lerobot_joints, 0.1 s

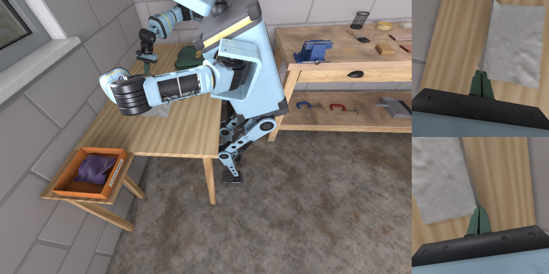R joints 123 36 -105 94 -91 58 -33, 592 -138 922, 27 24 -93, 96 1 28, 1. L joints 127 40 -116 96 -76 39 -45, 582 129 917, 25 -47 -85, -96 1 -29, 2. Torso joints 415. Base. Camera 49 820 1481, 14 -62 -77, -99 -12 -8
{"right_j1.pos": 123.0, "right_j2.pos": 36.2, "right_j3.pos": -105.4, "right_j4.pos": 94.3, "right_j5.pos": -91.3, "right_j6.pos": 58.0, "right_j7.pos": -33.1, "right_grip.pos": 1, "left_j1.pos": 127.5, "left_j2.pos": 39.6, "left_j3.pos": -115.7, "left_j4.pos": 96.3, "left_j5.pos": -75.9, "left_j6.pos": 39.4, "left_j7.pos": -45.2, "left_grip.pos": 2, "t1.pos": 414.6, "forward.pos": 0.0, "left.pos": 0.0, "turn_left.pos": 0.0}

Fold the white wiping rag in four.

{"right_j1.pos": 124.4, "right_j2.pos": 39.9, "right_j3.pos": -106.6, "right_j4.pos": 104.2, "right_j5.pos": -97.1, "right_j6.pos": 57.3, "right_j7.pos": -25.4, "right_grip.pos": 0, "left_j1.pos": 131.2, "left_j2.pos": 42.4, "left_j3.pos": -119.8, "left_j4.pos": 105.5, "left_j5.pos": -83.8, "left_j6.pos": 35.3, "left_j7.pos": -36.1, "left_grip.pos": 0, "t1.pos": 415.1, "forward.pos": 0.0, "left.pos": 0.1, "turn_left.pos": 0.0}
